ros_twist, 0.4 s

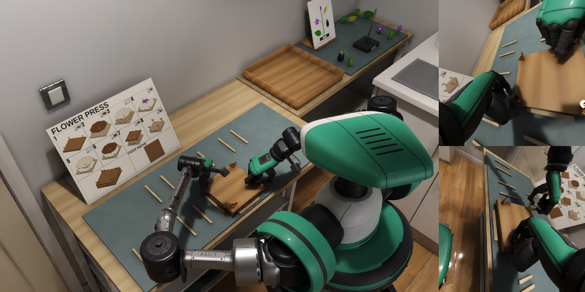R 374 -66 51, 0 0 -100, 55 84 0, 7, tips 18 31 107, 18 63 108, 6 43 74, -10 41 66, -21 39 59. L 506 68 63, -1 1 -100, -55 83 1, 6, tips 18 -33 106, 18 -63 107, 6 -44 74, -10 -40 66, -21 -39 59. Base. Camera -199 653 1173, 52 -48 -71, -68 -73 0

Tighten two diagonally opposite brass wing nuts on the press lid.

right_twist: {linear: {x: -0.002, y: -0.002, z: 0.000}, angular: {x: 0.01, y: 0.03, z: -1.80}}
right_gripper: {position: 0.006}
right_thumb: {thumb_x: 0.000, thumb_y: 0.000, thumb_z: 0.000}
right_index: {index_x: 0.000, index_y: 0.000, index_z: 0.000}
right_middle: {middle_x: 0.000, middle_y: 0.000, middle_z: 0.000}
right_ring: {ring_x: 0.000, ring_y: 0.000, ring_z: 0.000}
right_little: {little_x: 0.000, little_y: 0.000, little_z: 0.000}
left_twist: {linear: {x: -0.002, y: 0.002, z: 0.003}, angular: {x: 0.01, y: 0.00, z: 1.80}}
left_gripper: {position: 0.006}
left_thumb: {thumb_x: -0.002, thumb_y: 0.014, thumb_z: 0.006}
left_index: {index_x: -0.002, index_y: -0.010, index_z: 0.007}
left_middle: {middle_x: -0.001, middle_y: 0.001, middle_z: 0.004}
left_ring: {ring_x: 0.000, ring_y: -0.001, ring_z: 0.006}
left_little: {little_x: 0.000, little_y: 0.000, little_z: 0.000}
cmd_vel: {linear: {x: 0.000, y: 0.000}, angular: {z: 0.000}}
